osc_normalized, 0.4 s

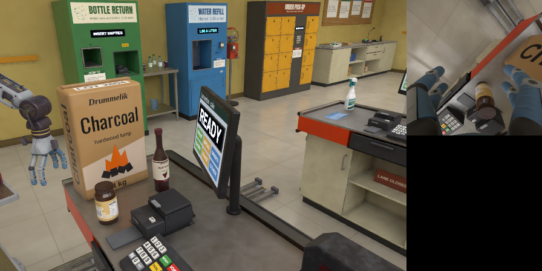R 687 258 1086, 0 0 -100, -53 85 0, 110, tips 18 -63 147, 18 63 146, -18 63 147, -18 -63 146. Base. Camera 1778 -121 1628, -61 70 -37, 75 66 -1

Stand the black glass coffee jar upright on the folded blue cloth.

[0.496, 0.345, -0.011, -0.005, -0.008, 0.011, -0.74, 0.000, 0.000, 0.000, 0.000, 0.000, 0.000, 0.000, 0.000, 0.000, 0.000, 0.000, 0.000, 0.000, 0.000, 0.000]
